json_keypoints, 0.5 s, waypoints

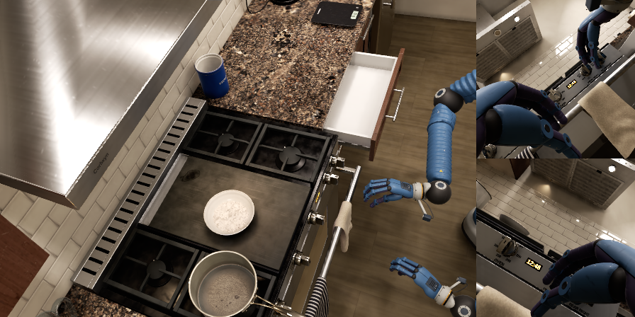R 879 -144 829, 78 -30 -55, 42 -41 81, 30, tips 15 19 145, 23 64 143, 6 64 142, -11 65 138. L 904 94 737, 39 -73 -56, -27 50 -83, 37, tips 15 -16 145, 23 -67 142, 6 -67 142, -11 -68 137. Camera 1418 565 2310, -9 -61 -79, -92 36 -17
{"right": {"points": [785.7, -108.2, 895.6, 868.8, -133.5, 809.1, 889.7, -154.3, 849.7], "thumb": [14.9, 18.8, 144.5], "index": [23.1, 63.8, 142.6], "middle": [5.9, 64.1, 142.1], "ring": [-10.5, 65.1, 137.7]}, "left": {"points": [857.5, 182.1, 804.6, 896.2, 108.4, 713.6, 911.3, 80.3, 760.4], "thumb": [14.6, -15.6, 144.6], "index": [23.0, -67.3, 142.2], "middle": [5.9, -67.2, 141.8], "ring": [-10.5, -68.0, 137.3]}}

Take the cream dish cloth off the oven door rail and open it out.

{"right": {"points": [863.7, -109.2, 849.0, 939.5, -143.2, 758.8, 960.8, -164.6, 798.8], "thumb": [15.0, 18.7, 144.6], "middle": [5.9, 63.6, 142.1], "ring": [-10.5, 64.8, 137.6]}, "left": {"points": [857.4, 181.6, 803.8, 896.1, 107.9, 712.9, 911.1, 79.9, 759.5], "thumb": [14.7, -16.3, 144.6], "index": [23.0, -66.4, 142.1], "ring": [-10.5, -67.9, 137.2]}}
